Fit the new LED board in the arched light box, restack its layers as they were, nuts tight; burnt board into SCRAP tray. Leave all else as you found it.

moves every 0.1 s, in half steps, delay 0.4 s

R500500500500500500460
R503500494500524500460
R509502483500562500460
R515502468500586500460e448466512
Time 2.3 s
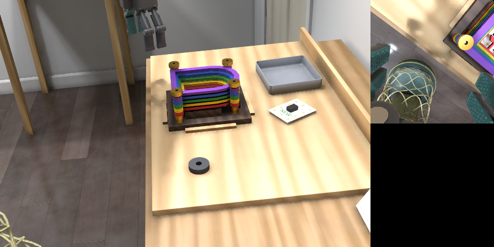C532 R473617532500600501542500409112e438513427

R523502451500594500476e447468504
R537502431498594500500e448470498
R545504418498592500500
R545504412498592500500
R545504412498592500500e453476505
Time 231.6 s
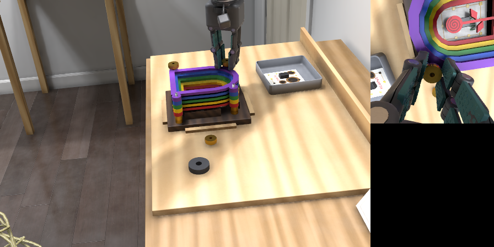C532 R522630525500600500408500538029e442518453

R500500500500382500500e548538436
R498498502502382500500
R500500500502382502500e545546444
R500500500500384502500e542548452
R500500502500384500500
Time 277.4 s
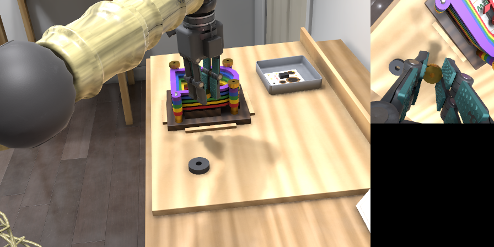C532 R505622476500600500576500565022e457561366

R459500543500394502500e521508523
R471500530500396500500e520514517
R484500516502430500500
R495500507502472502500
hold
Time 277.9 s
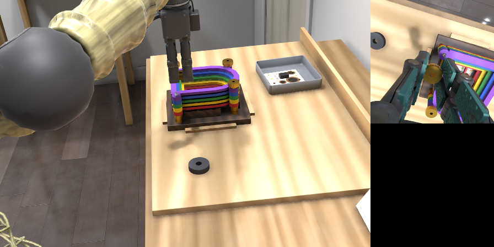C532 R493618489500600499486501599022e461561373

R500500500
hold
R498508500
R500518502
R500528502
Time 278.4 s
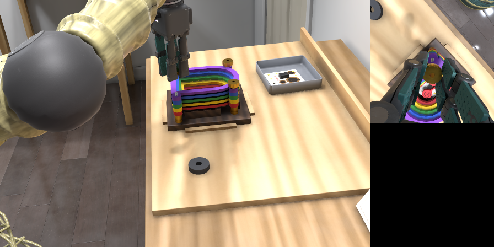C532 R490618492500600500447500585022e464563375

R500534502
R500532502
R500524502
R498518502
R498516500
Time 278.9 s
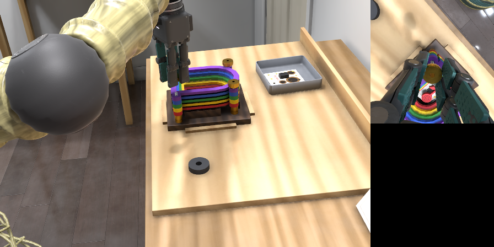C532 R490623492500600500447500585022e464564375

R500514500
R500512500500502498500
R500506502500534498500e500500502
R500504502500576500500
R500504502500598500500e491478505
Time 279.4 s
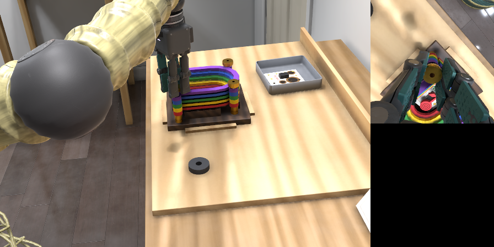C532 R490629492500600500447500585022e465566375

R500504502500604500500
R500504502500606500500e489476506
R500504502500606500500
R500504502500606500500e487472506
R500504502500608500500
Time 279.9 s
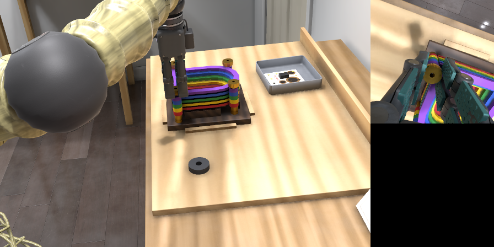C532 R490630492500600500500500600022e464563376

R500504502500610500500e484468510
R500504502500610498500
R498504502500610500500e482466512
R498504502500610500500
R498504502500610500500e480462515
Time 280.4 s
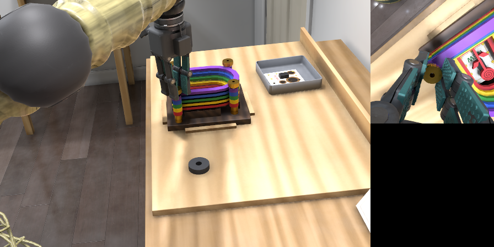C532 R490630492500600500583500555022e461555377

R498504502500610500500
R498504502500612500500e477456521
R498504502500612500500e476454525
R498504502500612500500e472452528
R498504502498614500500e467448534
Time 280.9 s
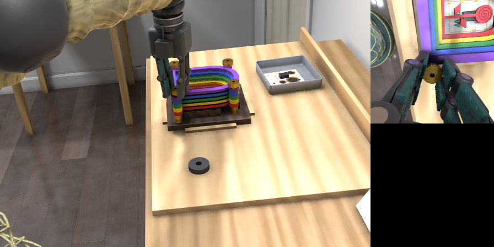C532 R490630492500600500591500459022e455546381

R498504502498616500500
R498504502500616500500e459440543
R498504502500618498500e458440548
R498504500498620500500
R498504500498622500500e448436567
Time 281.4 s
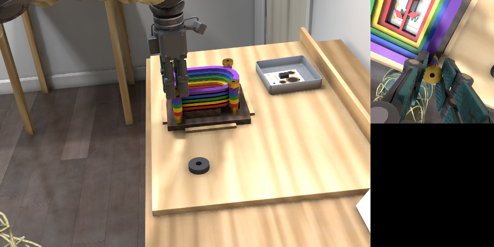C532 R490630492500600500511500401022e448533387

R498504502498622500500
R498504500500622500500e443440583
R498504500498616500500e445446585
R498504500498578500500
hold
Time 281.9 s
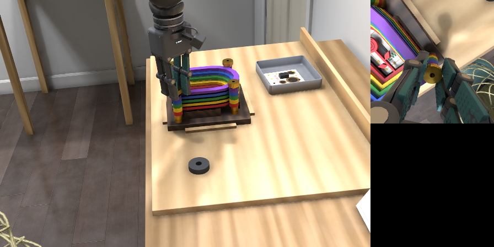C532 R490630492500600500416500445022e436517401

hold
hold
R498504500498496500514
R498504500498482500500e510510487
R498502500500444500500
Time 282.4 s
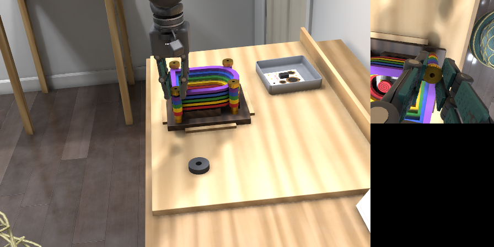C532 R490630492500600500400500510022e425506416

R500500500500404500500e549544430
R500500500500386500500e560556422
R500500500500382502500
R500498502500382502500e554562433
R500498502500382500500e551566439
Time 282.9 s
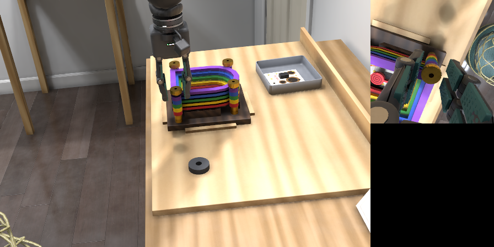C532 R490630492500600500402500481036e427509412

R500500500500384500500
R500500500500384500500e543560456
R500498502500384500500
R500500502500386502500e537558467
R500502502500388502500
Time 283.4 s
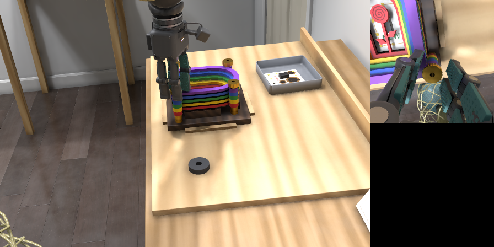C532 R490630492500600500472500404036e442524394

R500500500500388500500e530552474
R498498500500390500500
R498500500500392500500e525544481
R500502502500394500500
R500500502500394500500e522540487
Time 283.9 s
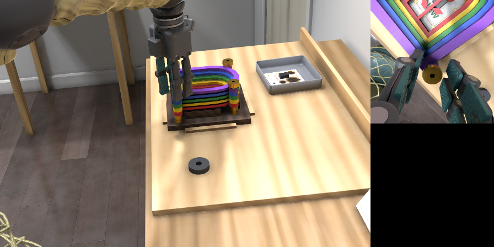C532 R490630492500600500571500429036e452539384

R500498502498392500500
R500500500498392500500e520538491
R498500502500394502500
R498500500500394502500
R500498500500392500500e515532492
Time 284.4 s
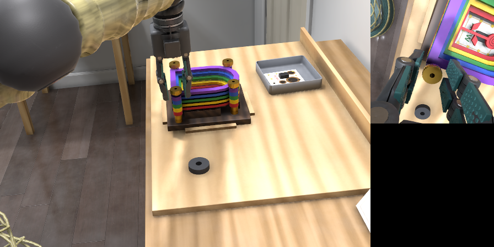C532 R490630492501600500598499522036e458551379

R500500502500394500500
R500500502500394500500e513530494
R500500500500394500500
R498500500500392500477e513530496
R498500502500416500500
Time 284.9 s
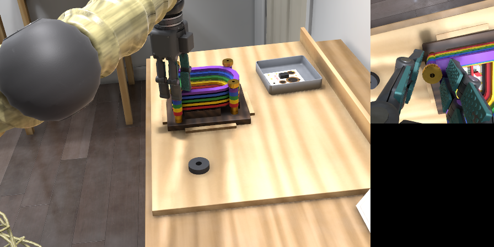C532 R490630492500600500534500594036e463560376

R500500502500454500500
R500500502500510500500
R500500502500564500500e495488503
R500500502500596500500
R500500502500604500500
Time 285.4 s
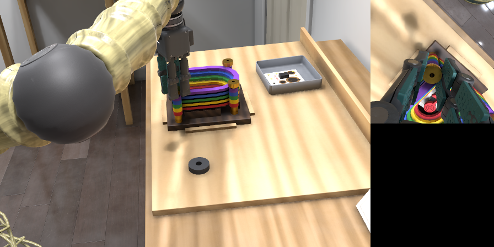C532 R490630492501600500450500587023e466567375

R498500502500604500500e489474504
R498500502500604500500
R498500500500604500500e487474506
R498500502500606498500
R498500502500608500500e485470508
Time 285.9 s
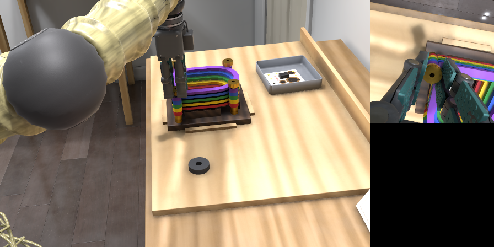C532 R490630492500600500516500599022e464562376

R498500502500610500500
R498500502500610498500e482466510
R498500502500610498500
R498500500500610498500e480462513
R498500502500608500500
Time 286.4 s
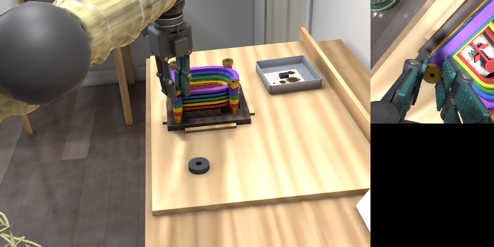C532 R490630492500600500591500541022e460555378

R498500502500608500500e475456519
R498500502500610498500e472454522
R498500502500612500500
R498500500500614500500e467448530
R498500502498614500500e467448534
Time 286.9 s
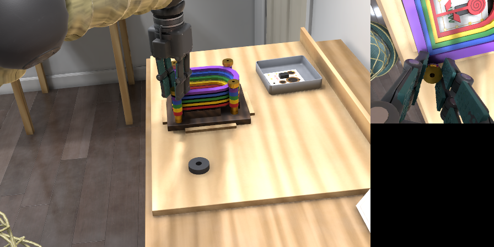C532 R490630492500600500583500444022e455545381

R498500502498614500500
R498500502498616500500e459440546
R498500502498618500500
R498502500498620500500e451436561
R498502500498620500500e447438569
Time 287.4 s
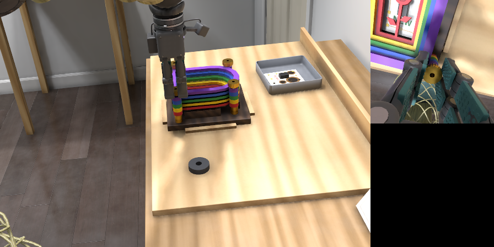C532 R490630492500600500493500400022e447532388

R498502500498620500500e444440577
R498502500498620500500e443442585
R498502500498584500500
R498502500498536500500
hold
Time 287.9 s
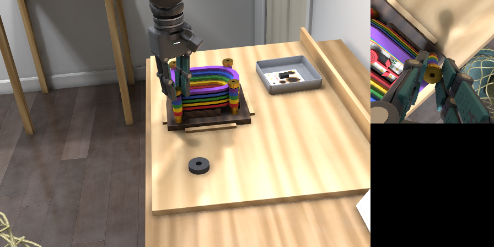C532 R490630492500600501408500462022e434515403

R498502500498500500500
R498502500498498500514
R498502500498494500500
R498500502498488500500
R498500502498456500500e525520467
